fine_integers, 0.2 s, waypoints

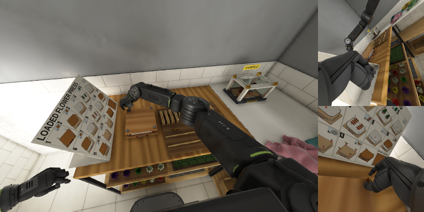R 614 115 895, -3 6 -100, 52 86 4, 12, tips 13 22 104, 13 57 105, 5 36 62, -8 34 55, -18 33 50. L 266 319 907, 20 -34 -92, -46 80 -39, 0, tips 17 -37 68, 15 -40 104, 5 -37 63, -9 -34 56, -19 -33 51. Base. Head -10 46. Camera 132 -11 1397, 69 -12 -72, -17 -99 0
61383,11514,89481,-8284,-29798,-812,1209,1307,2193,10423,1276,5697,10524,535,3626,6211,-845,3402,5506,-1807,3293,4965,26615,31911,90700,-7650,28793,-5860,0,1730,-3719,6790,1486,-3972,10438,475,-3681,6308,-874,-3383,5564,-1874,-3259,5063,0,0,0,-1709,7983

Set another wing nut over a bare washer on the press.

61392,11536,89686,-8284,-29797,-813,814,1207,2593,10423,1276,5197,10524,476,3674,6087,-847,3400,5482,-1782,3295,4996,26611,31831,90730,-7691,28870,-5801,52,1727,-3727,6795,1480,-3958,10502,476,-3680,6300,-874,-3384,5555,-1937,-3233,5151,0,92,2,-1595,7976
